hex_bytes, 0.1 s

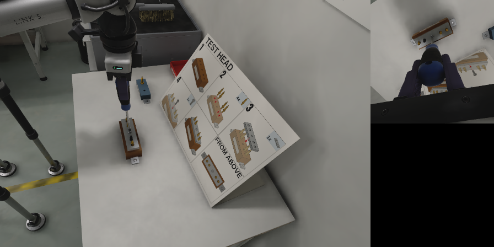R -99 391 414, 1 100 0, -10 0 99, 31. Camera 617, 10 77 63, 99 -13 0

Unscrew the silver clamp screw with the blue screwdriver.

801808801803801ADDCD3
